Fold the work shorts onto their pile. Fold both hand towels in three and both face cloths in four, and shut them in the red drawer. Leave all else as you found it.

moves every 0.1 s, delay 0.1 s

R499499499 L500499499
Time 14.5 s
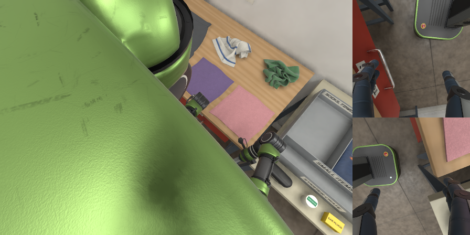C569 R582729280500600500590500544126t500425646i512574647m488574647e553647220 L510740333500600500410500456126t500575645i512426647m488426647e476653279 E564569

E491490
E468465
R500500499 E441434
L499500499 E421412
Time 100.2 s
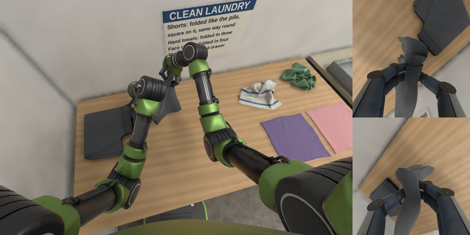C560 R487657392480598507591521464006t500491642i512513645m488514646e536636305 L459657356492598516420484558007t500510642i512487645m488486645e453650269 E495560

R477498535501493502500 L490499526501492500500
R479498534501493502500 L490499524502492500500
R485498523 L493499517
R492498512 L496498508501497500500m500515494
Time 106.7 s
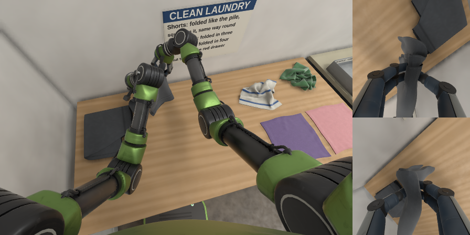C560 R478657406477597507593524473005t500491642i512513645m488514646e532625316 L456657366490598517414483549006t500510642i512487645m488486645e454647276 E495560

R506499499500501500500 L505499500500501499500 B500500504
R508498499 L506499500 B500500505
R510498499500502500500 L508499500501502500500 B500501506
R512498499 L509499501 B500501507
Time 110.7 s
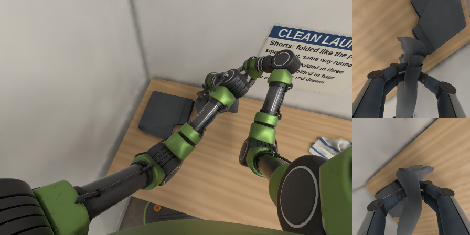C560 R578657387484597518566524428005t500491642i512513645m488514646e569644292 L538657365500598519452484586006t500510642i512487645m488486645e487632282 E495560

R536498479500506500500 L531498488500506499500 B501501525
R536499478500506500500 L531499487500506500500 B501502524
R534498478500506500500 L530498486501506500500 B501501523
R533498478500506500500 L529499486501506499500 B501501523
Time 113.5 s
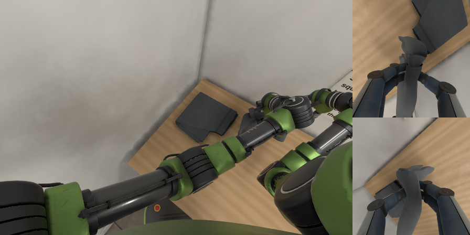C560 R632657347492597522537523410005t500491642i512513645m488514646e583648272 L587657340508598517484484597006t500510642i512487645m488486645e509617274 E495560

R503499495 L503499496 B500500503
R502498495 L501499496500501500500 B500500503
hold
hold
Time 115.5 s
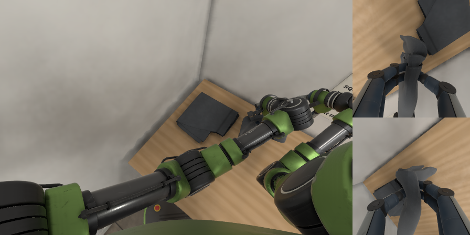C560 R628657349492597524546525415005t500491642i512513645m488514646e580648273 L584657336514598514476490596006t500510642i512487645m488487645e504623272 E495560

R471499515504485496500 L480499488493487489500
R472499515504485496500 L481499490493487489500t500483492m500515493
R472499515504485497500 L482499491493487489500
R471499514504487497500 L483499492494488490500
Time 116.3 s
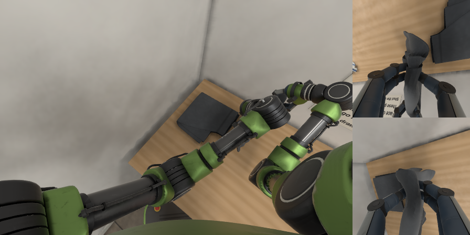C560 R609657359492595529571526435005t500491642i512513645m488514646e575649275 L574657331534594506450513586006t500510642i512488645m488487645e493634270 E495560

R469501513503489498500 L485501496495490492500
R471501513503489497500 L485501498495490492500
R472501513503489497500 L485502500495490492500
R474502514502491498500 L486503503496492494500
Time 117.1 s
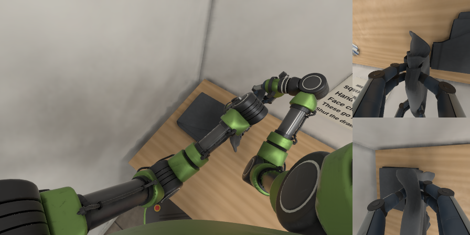C560 R592660369491595531584524452005t500491642i512513645m488513646e570649278 L565660333544589504438528573006t500510642i512488645m488487645e486639271 E495560

R479517514499499499500 L481517513499498504500
R479520514499499499500 L479520514499498504500
R480523514499499499500 L478523515499498504500
R481525513499499499500 L476526516499498504500
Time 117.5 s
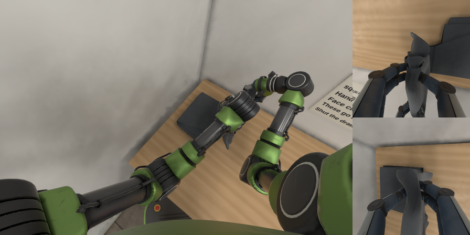C560 R585666375491595529585523453005t500491642i512513645m488513646e567650279 L559666337540592504435526571006t500510642i512488645m488487645e483639272 E495560

R482525512499499499500 L477526516499498503500
R487518508499499499500 L482518511
L490509505500499501500
L496502501
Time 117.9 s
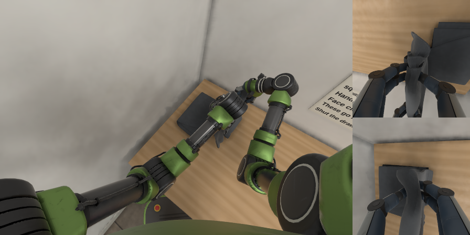C560 R580674378492596527586521453005t500491642i512513645m488513646e565650279 L552674342537593503433524570006t500510642i512488645m488487645e481641273 E495560

hold
hold
hold
hold
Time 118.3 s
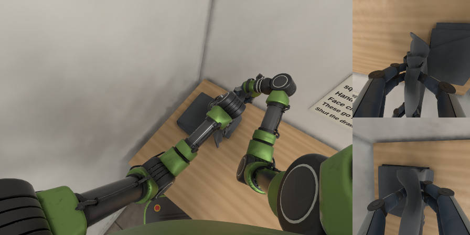C560 R580674379492596527586521453005t500491642i512513645m488513646e565650280 L552675343536593503432524570006t500510642i512488645m488487645e480641273 E495560

hold
R498498498 L498498498
L497498498
hold
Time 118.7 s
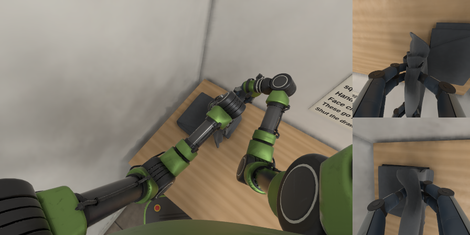C560 R580674378492596527586521453005t500491642i512513645m488513646e565650279 L552674343536593503432524570006t500510642i512488645m488487645e480641273 E495560

hold
R499498499
L499499499
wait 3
R494505503 L494505503500499501500
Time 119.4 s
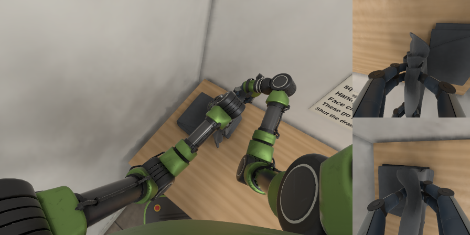C560 R579674378492596527586521453005t500491642i512513645m488513646e565650279 L551674343536593503432524570006t500510642i512488645m488487645e480641273 E495560

R488511508499499500500 L489511507499499502500
R483516511498499499500 L484516511499498504500
R482516513498498499500 L483517512499498504500
R482517513 L482517513499498504500
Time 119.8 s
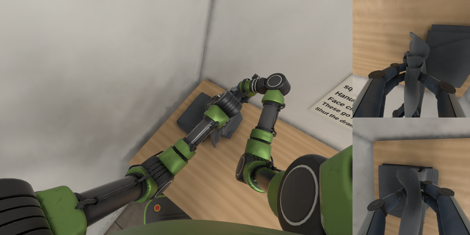C560 R575679382492596525587519454005t500491642i512513645m488513646e564649281 L547679346533594503430522568006t500510642i512488645m488487645e479641274 E495560

R483517513499499499500 L483517512499499504500
R483517512499499499500 L483517511499499504500
R482516512499499499500 L483517511499498504500
R482517512499499499500 L482517512499498504500
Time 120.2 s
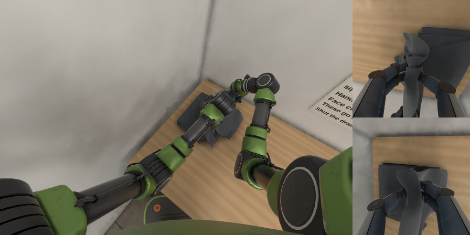C560 R570685386492597524587518455005t500491642i512513645m488513646e563649284 L542685350528596502428520567006t500510642i512488645m488487645e478640276 E495560

R482517512499498499500 L482517512499498504500
R482517512 L482517512499498504500
R482517512498498500500 L482517512499498504500t500482491
R482516513 L483517512499498504500
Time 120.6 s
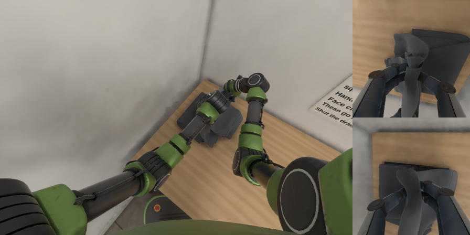C560 R564691391493597522588517456005t500491642i512513645m488513646e562647287 L536691355524597501426517565006t500510642i512488645m488487645e478639278 E495560

R482516513498499499500 L483517512499498504500
R482517512498499499500 L483517512499498504500
R482517512498498499500 L482517512499499504500
R482517512498498499500 L482517512499499505500
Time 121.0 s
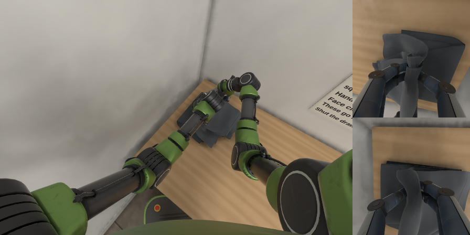C560 R558698395493598519589515457005t500491642i512513645m488513646e560645292 L531698359519598500424515564006t500510642i512488645m488487645e478638281 E495560

R482517512 L482518512499499505500
R482516512499498499500 L483518511499498505500
R482516512498498499500 L482517512499498505500
R482516512 L482517512499498505500
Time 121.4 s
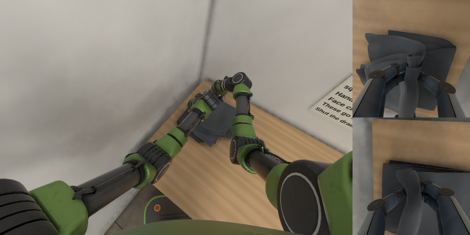C560 R552704400494598516590513458005t500491642i512513645m488513646e559642298 L525704363513599498423512562006t500510642i512488645m488487645e478635285 E495560

R482517512498499499500 L482517512499498505500
R482517512498499499500 L482517512500499504500
R483515512498498499500 L483516511500499504500
R488510508 L487511507500499503500
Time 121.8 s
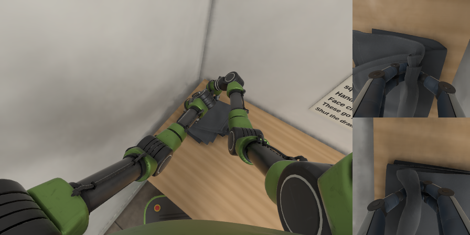C560 R547710404495599513591511459005t500491642i512513645m488513646e557637305 L519710368508600497421508561006t500510642i512488645m488487645e479631290 E495560

hold
R497501500
hold
hold
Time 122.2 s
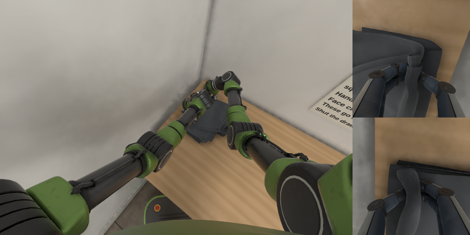C560 R545711405495599513591510460005t500491642i512513645m488513646e557636307 L518711369507600497421507560006t500510642i512488645m488487645e479630292 E495560

L498500499
hold
R498499500 L497500500
R496500502 L495500502
R494500504 L493500504
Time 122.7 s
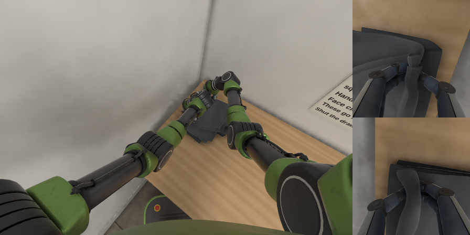C560 R545711405495599513591510460005t500491642i512513645m488513646e557635307 L517712369507600497421507560006t500510642i512488645m488487645e479630292 E495560

R493501505 L492501506
R493501506 L492501506
R493502505 L492502506
R492502506 L492501506500500501500
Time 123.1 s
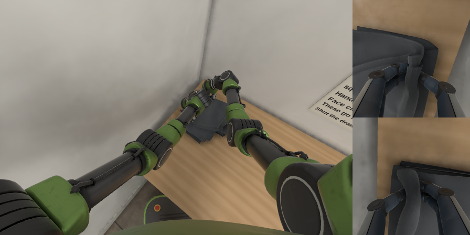C560 R543712407495599513591510460005t500491642i512513645m488513646e556633311 L515712371507600497421507560006t500510642i512488645m488487645e479629294 E495560

R492502505 L492502506
R493502504501500501500 L493502505
hold
R497502501 L496501501
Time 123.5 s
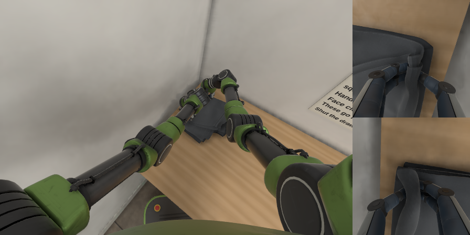C560 R541712409495599513591510460005t500491642i512513645m488513646e555631313 L514712373506600497421507561006t500510642i512488645m488487645e479627296 E495560

hold
hold
hold
hold
hold
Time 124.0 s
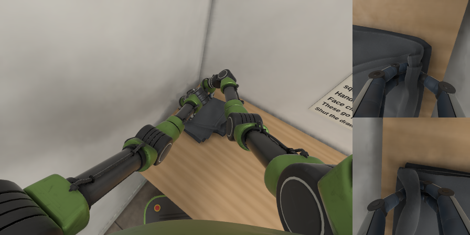C560 R541712410494599513591511460005t500491642i512513645m488513645e555630314 L513712374506600497421507561006t500510642i512488645m488487645e479627297 E495560

R497502500500500500500t500515493i500485494m500485494 L497501500t500484492i500514494m500514494
R496502501t500501499i500498498m500498498 L496501500t500498499i500501499m500501499
R495502501t500478504i500519502m500519502 L495501501t500521503i500480502m500481502
R495502501t500469504i500530501m500526502 L495501501t500531503i500474502m500470502
R496501501t500466502i500530501m500530501 L496500501t500533502i500470501m500470501
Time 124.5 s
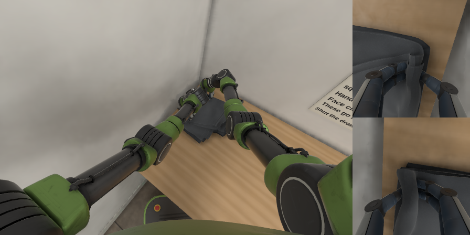C560 R540712410494599513591510460034t500473646i512526647m488523646e555629315 L512713374506600497421507560037t500528645i512474647m488473646e479627296 E495560

R498502500i500525499m500530500 L497499501t500520500i500474499m500475499
R499503499t500492499i500519498m500527499 L498500500t500507499i500480498m500482498
R499503498i500514499m500523499 L498499501
R498504498t500502500i500508499m500519499 L497499501t500499500
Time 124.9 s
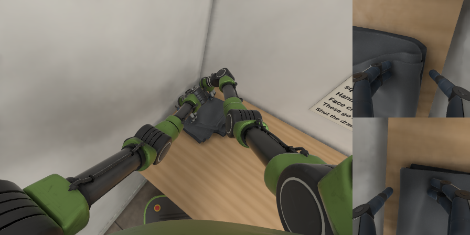C560 R539712411495599513591510460077t500454645i512551645m488544645e555628316 L512713375506600497421507560080t500546645i512448646m488449645e479627297 E495560

R497504498i500503500m500516500 L496499501i500498499m500498500
R497504498i500499500 L496499501i500506501m500506501
R497503498i500497501m500511501 L496499501i500509501m500509501
R498504498i500495501 L497499501i500509501m500508501
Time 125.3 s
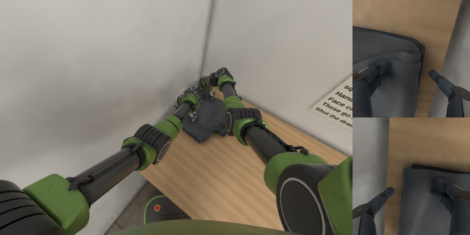C560 R538712412495599513591510460079t500455646i512553645m488549645e554627317 L511713375506600497421507560078t500545645i512451646m488451646e478627297 E495560

R498504499i500493501m500508501 L497499501m500506501
R498504499500500501500i500493501m500506502 L497499502i500503501m500505501
R498504499i500493501m500504502 L496500502i500502501
R498504499i500494500m500501502 L496500502
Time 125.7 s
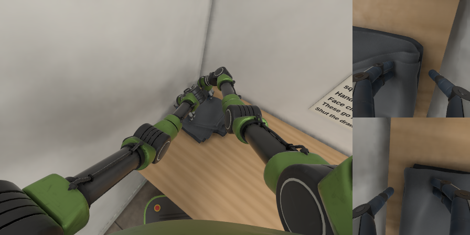C560 R537712413495599512591509459077t500455646i512546647m488552646e554625319 L510713376506600497421507560072t500545645i512455647m488457647e478626298 E495560

R498505499m500499501 L496500501i500501500
R497505499i500497500m500497501 L496500501
R497505500m500495501 L496500501
R497505500m500492502 L496500502500501500500
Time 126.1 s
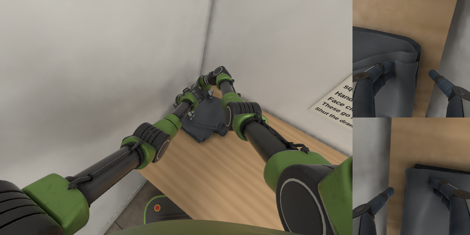C560 R536712414496599511591509459076t500455646i512543647m488554646e553623321 L509713377506600497421507560072t500545645i512456647m488457647e477626298 E495560

R497504500i500499500m500490502 L496500502
R497504499m500487502 Lm500501500
Rm500485501
Ri500501500m500483501
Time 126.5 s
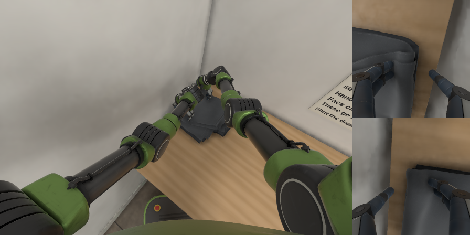C560 R536712414496599511591508459076t500455646i512543647m488553646e553621323 L508713378506600497421507561072t500545645i512456647m488457647e477626299 E495560

Rm500482501
Rm500481501
Rm500481501
Rm500481500 Lm500501499
Rm500481500
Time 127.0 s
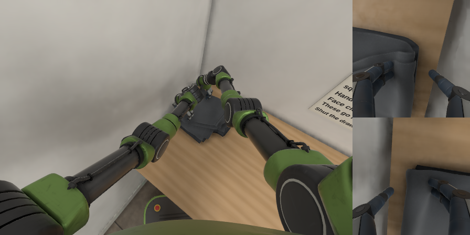C560 R536712415496599512591508459073t500455646i512543647m488548646e553621323 L508713378506600497421507561072t500545645i512456647m488457647e477626299 E495560

Rm500482500 Li500501499
Ri500502500m500485500
L498500500m500500501
Li500501500
Rm500488500
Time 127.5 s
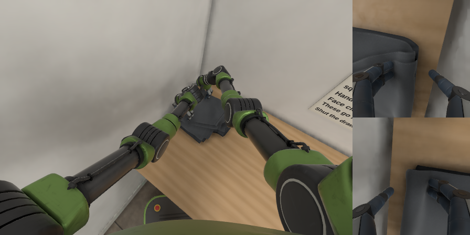C560 R536712415496599512591509460070t500455646i512544647m488541646e553621323 L507713378506600497421507561072t500545645i512456646m488456647e477626299 E495560

hold
Rm500489500 L499500499i500501501
Rm500490500 Lm500501500
Ri500502500
R497500496t500508500i500492500m500496500 L499496499t500491500i500509500m500508500
R497494496t500512500i500488500m500499500 L499490499t500488500i500512500m500512500
R497487496t500512500i500488500m500499500 L499484499t500488500i500512500m500512500
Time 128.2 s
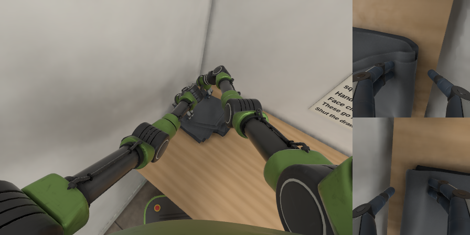C560 R536711414495599512591509460061t500461646i512538647m488542646e553623321 L507712377506600497421507561060t500538646i512462647m488461647e476627298 E495560

R498482496t500503500i500498500m500494500 L499479498t500497500i500503500m500503500
R499479495t500510498i500492499m500485499 L499478497t500488497i500509498m500509498
R500478495t500502500i500497500m500495500 L500479497t500496499i500503499m500503499
R502479494501501500500m500495500 L501480497501501499500t500490498i500509499m500509499
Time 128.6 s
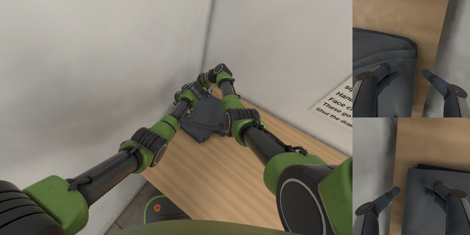C560 R535705413494599513591510460043t500471645i512530646m488532646e553629315 L508705377506600497421507561040t500528644i512471646m488470646e475630294 E495560

R503481493501503500500 L501481495501504498500t500504502i500498501m500499501
R507482488501505501500 L502482490502507497500
R512483479502507501500 L504481483503510497500
R519483469502508502500 L507482475503511496500
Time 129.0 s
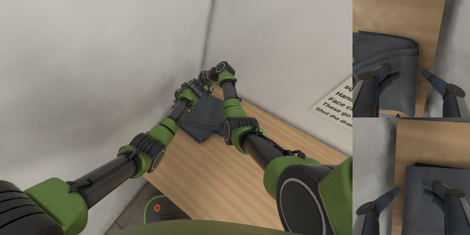C560 R538699410494599514589512456045t500469646i512531647m488531646e554635307 L509699374509600499426507566044t500531646i512470647m488470647e472635289 E495560

R526483460503508502500 L509481467503512496500t500501500
R531484453503508502500 L511482461503512496500
R535486448502508502500 L513483458504513496500
R537487446502508502500 L513485457504512495500
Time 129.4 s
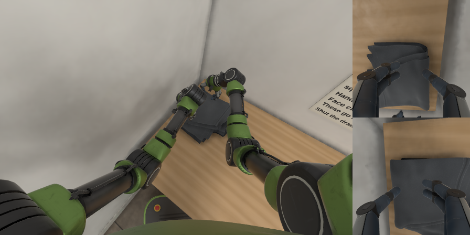C560 R548694396493598518584516448045t500469646i512531647m488531646e556646290 L513693363513599501436507576045t500532646i512469647m488470647e468644278 E495560

R538488445502508502500 L513487457503512495500
R536490447502508501500 L512488458503512496500
R534492449501508501500 L511490461503512497500
R531493452500509500500 L510492465503511499500
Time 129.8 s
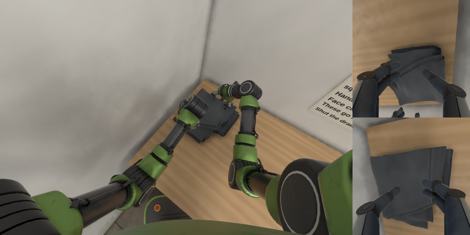C560 R560690379493597522578519441045t500469646i512531647m488531646e558653273 L517689350518598503448507585045t500532646i512469647m488470647e464649266 E495560

R529494454499509499500 L510493468503510501500
R528494455498510498500 L510493469503509502500
R528494455497509498500 L510494469503509503500
R528494455497510498500 L509494470502509503500
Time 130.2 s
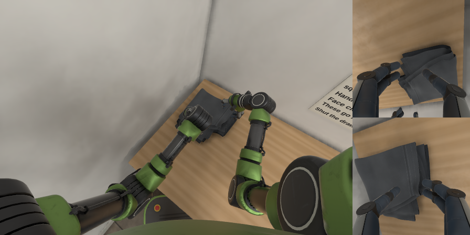C560 R570689364496598521571517432045t500469646i512531647m488531646e556655261 L521687340517598505457502590045t500532646i512469647m488470647e461652260 E495560

R528495455497510498500 L509494470503509503500
R528495455497510498500 L509495471503509503500
R527496455497510498500 L509495471503509503500
R527496454497509498500 L509495471503509503500
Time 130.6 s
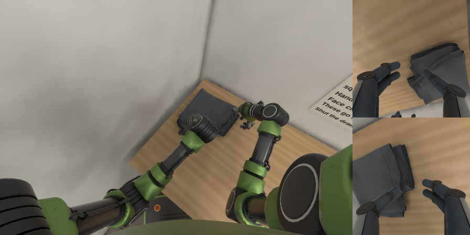C560 R580687349500598518563514424045t500469646i512531647m488531646e553656251 L524685330514599507467498594045t500532646i512469647m488470647e460653255 E495560

R527497454497509498500 L508496472503509503500
R527497454497510498500 L508497472503508503500
R527497454497510498500 L508497473503508503500
R527498454497510498500 L508498473503509503500
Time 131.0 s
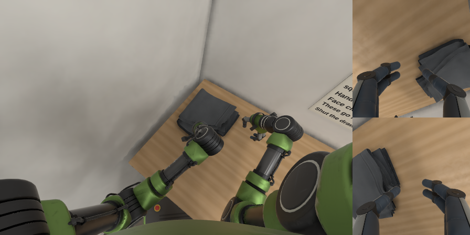C560 R590686334504599515555511417045t500469646i512531647m488531646e548656244 L527684321511599510477493597045t500532646i512469647m488470647e458654251 E495560

R527499453497510498500 L508498474503509503500
R522499461497508498500 L507499479502507502500
R513499476 L504499487501504501500
R505499489499502499500 L501499494
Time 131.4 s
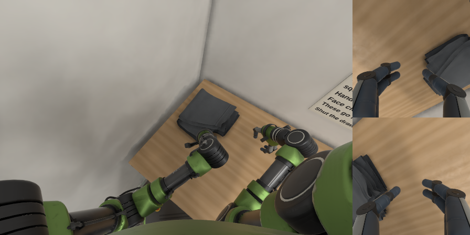C560 R598686321507599512547508412045t500469646i512531647m488531646e543655241 L530684315509599511485490598045t500532646i512469647m488470647e456655249 E495560

L500500498500501500500
L499500499
hold
hold
hold
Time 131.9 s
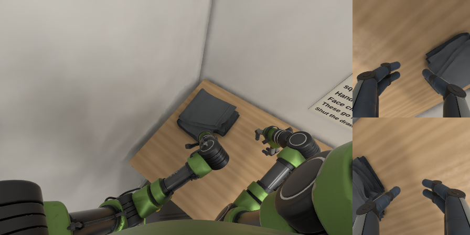C560 R598686320507599512546507412045t500469646i512531647m488531646e542655240 L530684314509599511486490599045t500532646i512469647m488470647e456655248 E495560

L500499498
hold
hold
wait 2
B496495495
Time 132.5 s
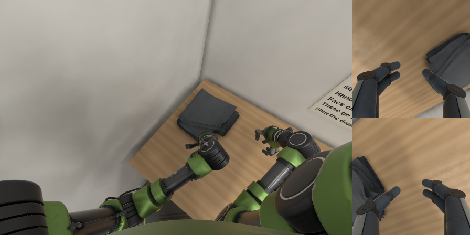C560 R598686320507599512546507412045t500469646i512531647m488531646e542655240 L530684314509599511486490599045t500532646i512469647m488470647e456655248 E495560

B489487486
B481478475
B474470466
B467462458
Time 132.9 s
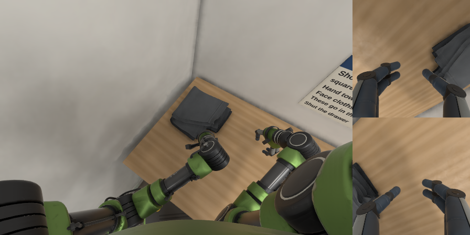C560 R599686319508599512546507412045t500469646i512531647m488531646e544655239 L531684313509599511486490599045t500532646i512469647m488470647e458655247 E495560

B462457452
B459454448
L499499499 B457452446
B456452445
